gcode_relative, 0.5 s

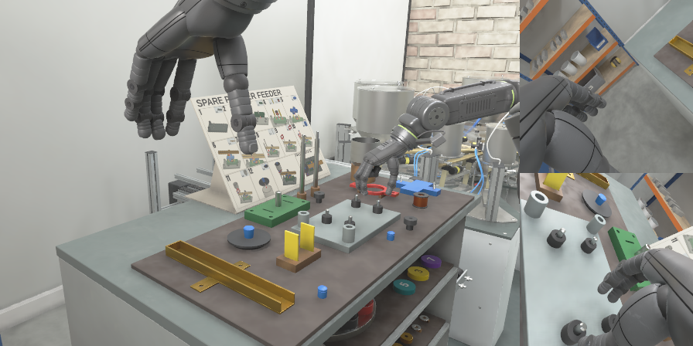R 450 -178 78, 3 6 -100, 66 75 6, 44, tips 13 11 105, 20 68 105, 5 68 106, -9 34 55, -18 33 49. L 300 454 324, 0 0 -100, -100 0 0, 81, tips 13 10 103, 18 -89 104, 3 -90 105, -11 -90 102, -24 -88 86. Base. Camera 29 688 397, 64 -71 -29, -75 -67 0

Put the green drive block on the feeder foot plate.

T1 G91 G1 X71.4 Y49.7 Z6.8 A-1.2 B1.0 C-18.8 S80.6
T1 M100 (thumb) -0.1 -14.2 -1.2
T1 M100 (index) 0.1 15.0 -1.6
T1 M100 (middle) 0.0 14.3 0.2
T1 M100 (little) 0.3 0.0 1.1
T2 G91 G1 X0.4 Y0.0 Z-0.1
